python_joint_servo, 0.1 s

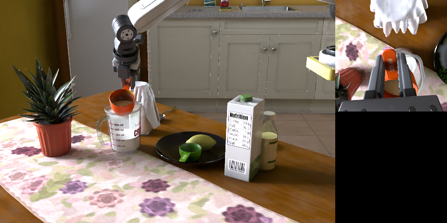R joints 1 62 61 -30 60 120, 706 -90 946, 0 -43 -90, -96 24 -11, 16. Camera 650 1043 1265, -5 -94 -34, -100 6 -1
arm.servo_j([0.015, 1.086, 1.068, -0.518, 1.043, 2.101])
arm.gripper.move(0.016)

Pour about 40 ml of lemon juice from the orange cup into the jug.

arm.servo_j([-0.015, 1.126, 1.057, -0.611, 1.053, 2.188])
arm.gripper.move(0.000)
